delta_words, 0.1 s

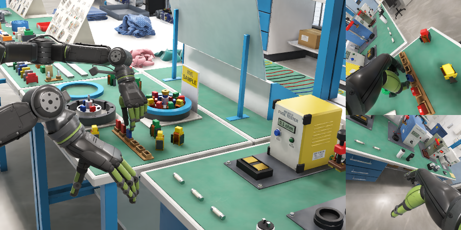R -122 541 902, 0 100 1, 100 0 3, 96, tips 15 -12 123, 21 106 124, 4 106 125, -13 107 122, -28 104 102. L -121 670 1542, 0 100 1, -48 -1 88, 15, tips 15 -26 124, 15 -68 126, 6 -44 74, -10 -40 66, -21 -39 60. Base. Camera 733, 1 38 93, 100 -3 0

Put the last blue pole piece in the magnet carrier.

R right 0 L down 13 tipaway 0 open 1t500500500i500500500m500500500r500500500l500500500
